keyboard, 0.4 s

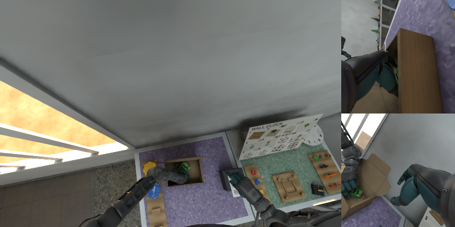R 283 758 -38, -33 83 46, -47 -56 68, 28, tips 15 17 124, 15 77 125, 6 43 75, -10 40 66. L 76 966 -6, 43 76 49, -75 0 67, 52, tips 15 -1 124, 15 -93 125, 7 -43 74, -10 -40 66. Base. Head -11 69. Camera 989, 0 93 36, 100 0 0

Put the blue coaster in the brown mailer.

R> x1 L> a1 r34 s4 i2 e3 l2
